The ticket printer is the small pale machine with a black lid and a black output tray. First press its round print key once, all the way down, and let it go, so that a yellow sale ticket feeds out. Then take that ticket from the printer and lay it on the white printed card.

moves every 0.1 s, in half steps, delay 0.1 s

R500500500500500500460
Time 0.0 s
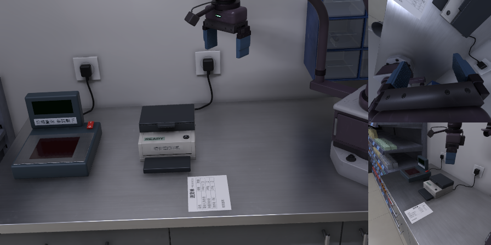C529 R522609543500600500430500572094e595542533

R491512503500506500460
R477534505500518500460
R461556508500530500460
R449574509500540500460
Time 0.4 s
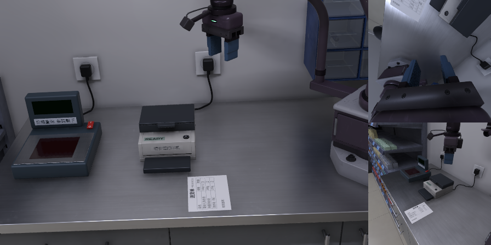C529 R519614543500600500437500577036e592543533

R442584511500544500475
R440588512500546500500
R439588513501548501500
R439588513501548501500
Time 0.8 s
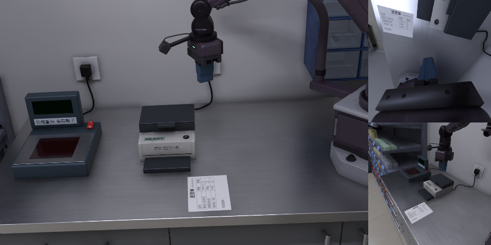C529 R507632546501600500465500594000e577552534

R442586511500544503500
R444588511499542501500
R459580508500532500500
R480568505501516501500
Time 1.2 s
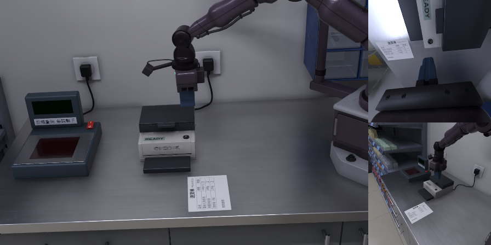C529 R495651548501600500497500600000e562567534

R493548501
R499530499
R500514500
hold
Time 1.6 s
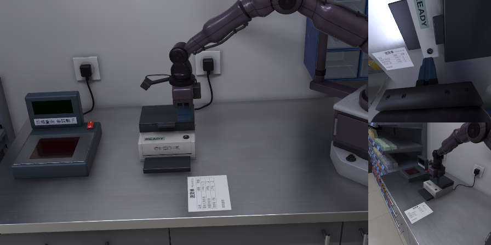C529 R493660548500600500501500600000e557574534

hold
R500502500
R500522500
R501544501
R501554501
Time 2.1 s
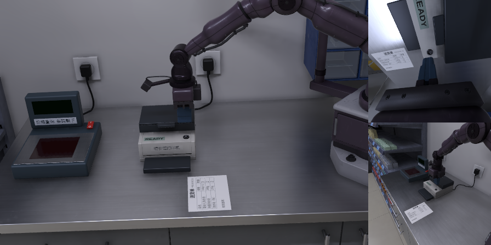C529 R493662548500600500500500600000e557575534

R500550500
R500534500
R500518500
R500512500
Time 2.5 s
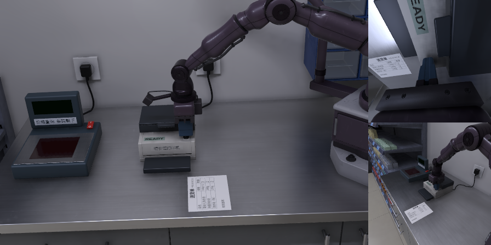C529 R494672549500600500500500600000e554580535

R500512500
hold
hold
hold
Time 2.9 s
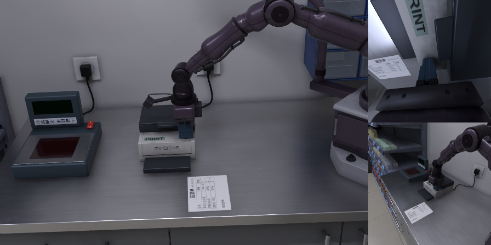C529 R494674549500600500500500600000e553581535

R499480499
R493462493503502500500
R473468468516502499500
R451492444527500500500
R440520444527498500500
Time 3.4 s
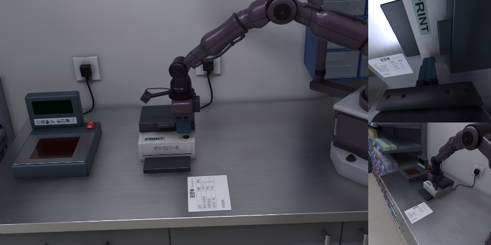C529 R491668546500600505501495600000e554580531

R441540462521500499500
R455552484513500499500
R472552499504500502500
R486538505
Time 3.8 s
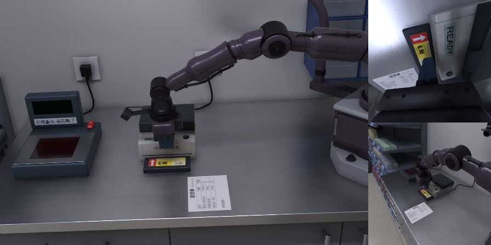C529 R479675537501598521501479598000e548599523

R496522504
R499510501
hold
hold
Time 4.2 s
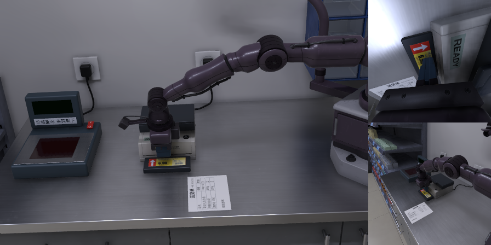C529 R478681538500598521501479598000e547605524

hold
R501510501
R501518501
R501522501
R503520500
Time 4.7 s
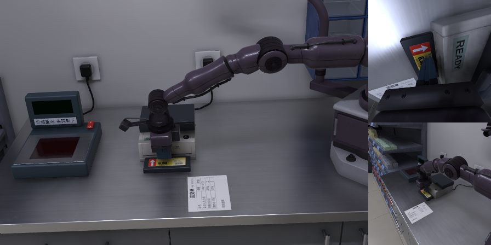C529 R478683538500598521501479598000e547607524

R513512496
R527506491
R537506487
R540506487
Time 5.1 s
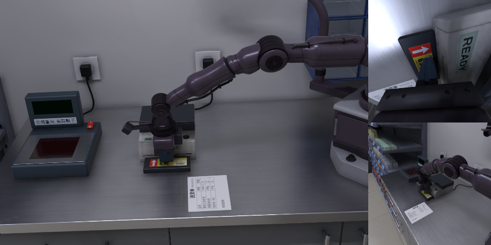C529 R480685538499598521501479598000e548604523

R542506486
R542506486
R537506487
R533504489
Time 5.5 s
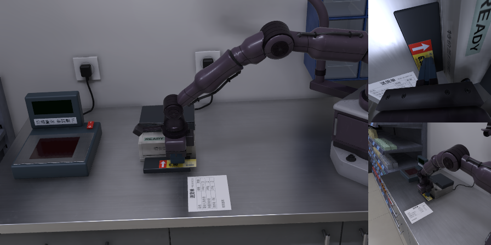C529 R488685535499598521501479598000e550594519

R523494492
R513482496499500499520
R520480498489500500500
R537488496475500499540
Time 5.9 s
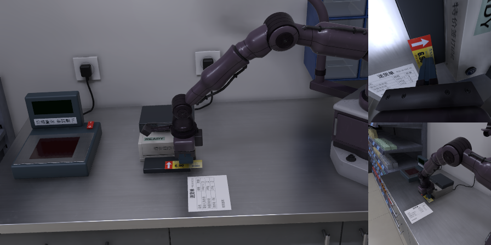C529 R493683533500598520501480598001e552589517

R541494495472500499529
R537498493476500500500
R523502495484500501500
R507506499
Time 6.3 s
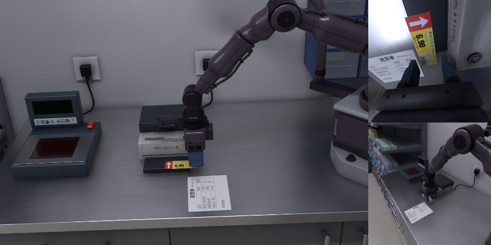C529 R501682532500600503501497600049e554580525

R500506500
hold
hold
hold
R500508500
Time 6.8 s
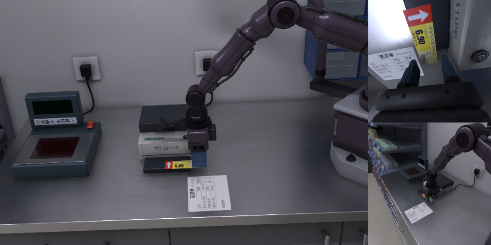C529 R502683532500600500501500600049e554580527

R500516500
R500516497
R500512497500502500500
hold
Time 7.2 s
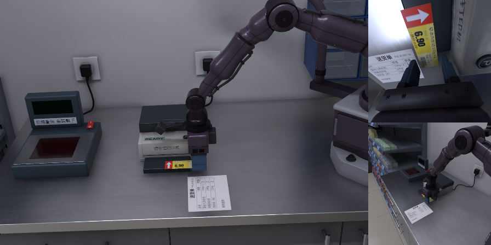C529 R502686532500600500501500600049e553582526

hold
R501500501500500500486
hold
R500500500
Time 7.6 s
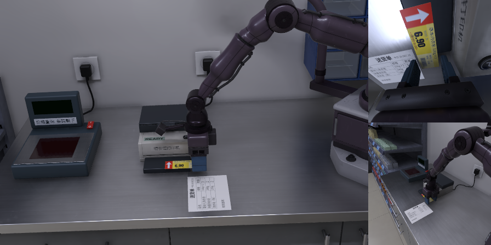C529 R502686532500600500502500600038e553582526

hold
R500498500
R500484500
R500470500
R500466500
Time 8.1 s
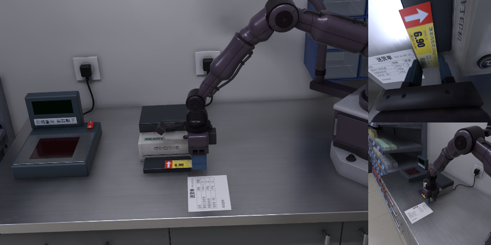C529 R502685532500600500502500600037e553581526

R500472500
R500484500
hold
hold
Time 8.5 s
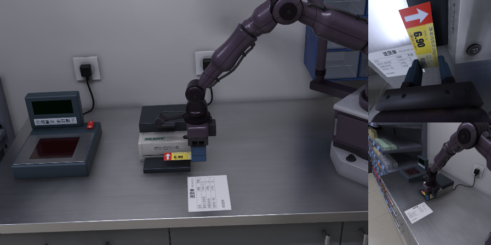C529 R502679532500600500502500600037e555577526

R501500483500520500500
R503500465499542499500
R508500447499560499500
R510500437499574499500
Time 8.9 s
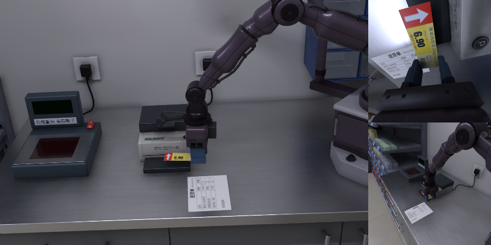C529 R502679528500600500516500599037e555577523

R508502432499580499500
R508504432499582499500
R510504431499582499500
R510506431497582497500
